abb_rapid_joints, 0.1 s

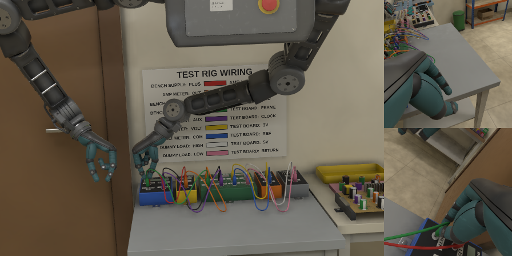R joints 34 -10 -85 59 51 -40 -25, 303 256 91, -4 1 -100, 1 100 1, 0, tips 15 37 124, 17 53 126, 7 45 64, -10 43 57. L joints 48 84 -109 105 123 -48 -94, 149 369 141, -41 1 -91, 0 100 1, 6, tips 15 -32 124, 15 -62 126, 7 -43 74, -10 -40 66. Torso joints 589. Base. Camera -1296 153 610, 97 -3 -23, -4 -100 -4
T_ROB_R: MoveAbsJ [33.6,-9.5,-84.9,59.0,51.3,-40.0,-24.7], vmax, fine, tool0;
T_ROB_R: g_MoveTo 0.0;
T_ROB_R: Set_thumb [15.1,36.7,124.4];
T_ROB_R: Set_index [17.2,53.0,125.9];
T_ROB_R: Set_middle [6.5,44.5,64.1];
T_ROB_R: Set_ring [-9.9,42.6,56.8];
T_ROB_L: MoveAbsJ [47.7,83.8,-108.8,104.8,123.4,-48.0,-94.0], vmax, fine, tool0;
T_ROB_L: g_MoveTo 6.2;
T_ROB_L: Set_thumb [15.4,-31.6,124.3];
T_ROB_L: Set_index [15.3,-62.1,125.6];
T_ROB_L: Set_middle [6.6,-43.3,74.0];
T_ROB_L: Set_ring [-9.8,-40.4,66.3];
Set_torso [588.8];
Set_base [0.0,0.0,0.0];

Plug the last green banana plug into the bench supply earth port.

T_ROB_R: Set_thumb [16.0,45.7,121.6];
T_ROB_R: Set_index [18.5,42.8,122.2];
T_ROB_R: Set_middle [6.5,44.5,64.0];
T_ROB_R: Set_ring [-9.8,41.8,57.2];
T_ROB_L: g_MoveTo 6.0;
T_ROB_L: Set_thumb [15.2,-31.7,124.3];
T_ROB_L: Set_index [15.1,-62.0,125.6];
T_ROB_L: Set_middle [6.6,-43.3,74.1];
T_ROB_L: Set_ring [-9.9,-40.8,65.8];
Set_base [0.0,0.1,0.0];
